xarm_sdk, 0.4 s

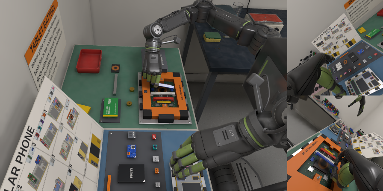R 461 -164 36, 0 16 -99, 0 99 16, 0, tips 19 38 105, 18 58 109, 7 45 62, -10 43 56, -22 42 50. L 409 296 247, 0 0 -100, -100 0 0, 96, tips 15 12 123, 21 -106 124, 4 -106 125, -13 -107 122, -28 -104 102. Base. Camera 577 536 710, -7 -68 -73, -100 3 7
right.set_servo_cartesian([461.0, -164.0, 35.5, 170.8, -0.2, 179.8])
right.set_gripper_position(0)
right.move_thumb(18.6, 37.5, 104.7)
right.move_index(18.1, 58.0, 109.1)
right.move_middle(6.7, 44.8, 62.3)
right.move_ring(-10.1, 42.7, 55.7)
right.move_little(-22.0, 42.0, 50.5)
left.set_servo_cartesian([409.5, 295.7, 247.1, 179.9, -0.2, -90.0])
left.set_gripper_position(850)
left.move_thumb(15.1, 12.0, 123.1)
left.move_index(21.1, -105.7, 124.2)
left.move_middle(4.0, -106.2, 125.3)
left.move_ring(-12.5, -106.9, 121.5)
left.move_little(-28.1, -104.4, 102.2)
base.move(0.0, 0.0, 0.0)

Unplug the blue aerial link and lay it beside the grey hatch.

right.set_servo_cartesian([476.7, -214.0, 70.8, 170.0, -0.3, 163.0])
right.move_thumb(17.5, 39.2, 104.7)
right.move_index(20.1, 49.4, 102.3)
right.move_middle(6.7, 44.8, 62.2)
right.move_ring(-10.6, 42.2, 56.1)
right.move_little(-21.6, 42.0, 50.5)
left.set_servo_cartesian([409.3, 296.3, 247.0, 180.0, -0.2, -90.0])
base.move(0.2, -0.2, 0.0)
